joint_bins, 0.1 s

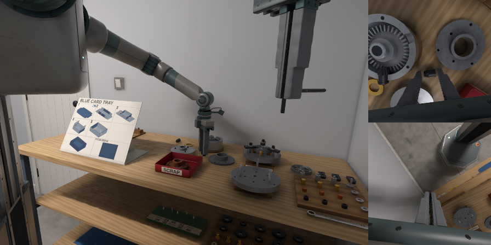R joints 115 71 -104 132 -78 92 -123, 426 -359 370, 0 0 -100, -6 100 0, 4. L joints 74 42 -107 84 80 -62 -136, 621 306 25, 0 0 -100, -6 -100 0, 42. Torso joints 898. Base. Camera 167 -599 390, 35 91 -21, 93 -36 1

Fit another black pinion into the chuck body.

128 128 128 128 128 128 128 0 128 128 128 128 128 128 128 84 128 128 128 128
